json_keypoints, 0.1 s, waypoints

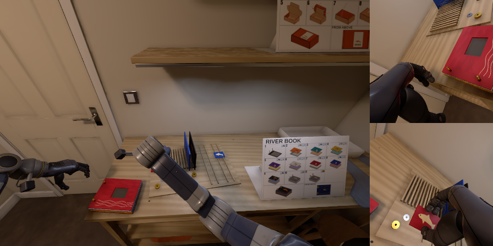R 492 67 190, 0 0 -100, 100 -8 0, 29, tips 15 26 124, 24 69 125, 6 72 125, -10 43 56, -22 42 51. L 505 438 117, 0 0 -100, -72 70 -1, 63, tips 15 -8 125, 23 -86 126, 6 -86 125, -10 -40 66, -22 -39 60. Base. Camera 121 -7 665, 82 -9 -57, -11 -99 0
{"right": {"points": [492.4, 67.1, 309.9, 467.2, 68.8, 190.0, 516.5, 65.0, 189.8], "thumb": [15.1, 25.8, 123.6], "index": [23.8, 68.8, 125.0], "middle": [6.4, 71.7, 124.8], "ring": [-10.1, 43.4, 55.9], "little": [-21.8, 41.7, 51.2]}, "left": {"points": [504.6, 438.9, 236.7, 475.3, 467.3, 116.5, 534.6, 409.4, 116.9], "thumb": [14.7, -8.0, 124.8], "index": [23.3, -85.9, 125.7], "middle": [6.1, -85.9, 125.4], "ring": [-10.0, -40.5, 66.3], "little": [-21.7, -38.8, 59.7]}, "base": [0.0, 0.0, 0.000]}

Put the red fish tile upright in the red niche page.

{"right": {"points": [478.3, 195.2, 239.2, 461.3, 196.9, 119.1, 496.0, 194.0, 119.2], "thumb": [15.8, 32.7, 122.6], "index": [23.5, 66.0, 124.3], "middle": [6.1, 68.8, 124.2], "ring": [-10.2, 43.7, 55.6], "little": [-21.2, 40.9, 52.0]}, "left": {"points": [504.6, 438.7, 236.8, 475.3, 467.0, 116.6, 534.6, 409.1, 117.0], "thumb": [14.7, -8.1, 124.8], "index": [23.3, -86.0, 125.7], "middle": [5.8, -86.1, 125.2], "ring": [-10.0, -40.6, 66.1], "little": [-21.5, -38.7, 59.7]}, "base": [0.1, -0.1, 0.000]}
